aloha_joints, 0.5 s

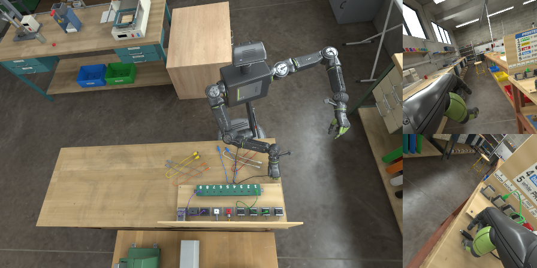R joints 49 -1 -54 69 5 -84 62, 585 15 16, 0 -2 -100, 98 -21 0, 13, tips 15 27 124, 15 66 125, 7 44 68, -10 40 61, -22 40 55. L joints 63 93 -72 108 123 -13 -12, 500 382 228, 42 -45 -79, -88 0 -47, 20, tips 14 -22 125, 15 -72 125, 6 -43 74, -10 -40 66, -22 -39 60. Torso joints 465. Base. Camera 886 -349 1492, -46 -1 -89, 26 96 -15
[1.093, 1.630, -1.264, 1.886, 2.143, -0.219, -0.203, 0.21, 0.014, -0.022, 0.125, 0.015, -0.072, 0.125, 0.006, -0.043, 0.074, -0.010, -0.040, 0.066, -0.022, -0.039, 0.060, 0.856, -0.025, -0.951, 1.199, 0.081, -1.465, 1.077, 0.13, 0.015, 0.027, 0.124, 0.015, 0.066, 0.125, 0.007, 0.044, 0.068, -0.010, 0.040, 0.061, -0.022, 0.040, 0.055, 0.465, 0.000, 0.000, 0.000]

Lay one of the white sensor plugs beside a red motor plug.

[1.093, 1.630, -1.264, 1.887, 2.143, -0.219, -0.203, 0.21, 0.015, -0.021, 0.125, 0.015, -0.072, 0.125, 0.006, -0.044, 0.074, -0.010, -0.040, 0.066, -0.022, -0.039, 0.059, 0.870, -0.027, -0.940, 1.222, 0.088, -1.499, 1.067, 0.13, 0.015, 0.027, 0.125, 0.015, 0.067, 0.125, 0.007, 0.043, 0.073, -0.010, 0.040, 0.065, -0.021, 0.039, 0.058, 0.465, 0.000, 0.000, 0.000]
